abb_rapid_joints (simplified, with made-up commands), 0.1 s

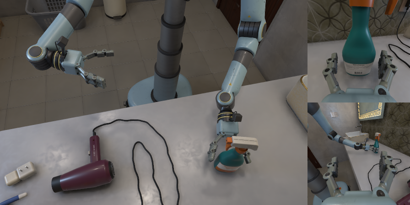R joints 54 -5 24 78 -108 77, 520 27 247, -42 91 -6, 91 41 -4, 104. L joints -4 21 76 -82 -23 -71, 519 506 58, 87 46 -19, 47 -88 0, 104. Torso joints 542. Camera 884 395 797, -49 -26 -83, -52 86 3
T_ROB_R: MoveAbsJ [53.5,-5.3,23.9,78.4,-108.2,77.3], v10, fine, tool0;
T_ROB_R: g_MoveTo 103.9;
T_ROB_L: MoveAbsJ [-3.9,20.7,76.3,-81.8,-23.3,-71.0], v10, fine, tool0;
T_ROB_L: g_MoveTo 104.0;
Set_torso [542.4];

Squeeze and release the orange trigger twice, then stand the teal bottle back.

T_ROB_R: MoveAbsJ [53.5,-5.3,24.0,78.4,-108.2,77.4], v10, fine, tool0;
T_ROB_L: MoveAbsJ [-9.2,21.7,85.5,-72.3,-26.0,-80.1], v400, fine, tool0;
